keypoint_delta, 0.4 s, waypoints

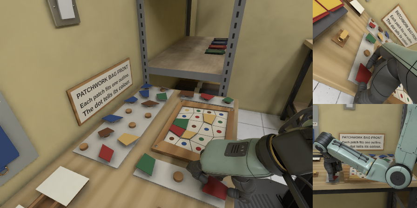R 127 380 232, 7 99 15, -85 -2 53, 25, tips 22 25 129, 22 87 130, 8 51 86, -13 48 76. Base. Camera 384, -2 53 85, 100 4 0

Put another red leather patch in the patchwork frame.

R500490501488500507512500492t500508498i501492498m500500494r500501496 B500500500
